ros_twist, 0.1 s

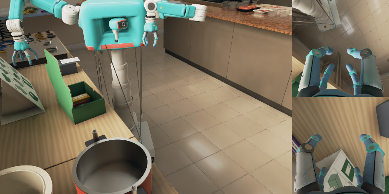R 205 -564 124, 1 1 -100, 79 61 1, 118, tips 0 -65 123, 66 0 123, 0 66 123, -66 0 123. L 293 200 198, 2 -2 -100, -49 87 -3, 50, tips 0 32 123, 32 0 123, 0 -32 123, -32 0 123. Base. Camera 1631 -9 607, -86 11 -50, 14 99 -4

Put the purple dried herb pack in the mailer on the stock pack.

right_twist: {linear: {x: -0.027, y: -0.230, z: -0.009}, angular: {x: 0.01, y: -0.03, z: 0.45}}
right_gripper: {position: 0.118}
right_thumb: {thumb_x: 0.000, thumb_y: 0.000, thumb_z: 0.000}
right_index: {index_x: 0.000, index_y: 0.000, index_z: 0.000}
right_middle: {middle_x: 0.000, middle_y: 0.000, middle_z: 0.000}
right_ring: {ring_x: 0.000, ring_y: 0.000, ring_z: 0.000}
left_twist: {linear: {x: 0.000, y: 0.000, z: 0.000}, angular: {x: 0.00, y: 0.00, z: 0.00}}
left_gripper: {position: 0.051}
left_thumb: {thumb_x: 0.000, thumb_y: 0.000, thumb_z: 0.000}
left_index: {index_x: 0.000, index_y: 0.000, index_z: 0.000}
left_middle: {middle_x: 0.000, middle_y: 0.000, middle_z: 0.000}
left_ring: {ring_x: 0.000, ring_y: 0.000, ring_z: 0.000}
cmd_vel: {linear: {x: 0.000, y: 0.000}, angular: {z: 0.00}}
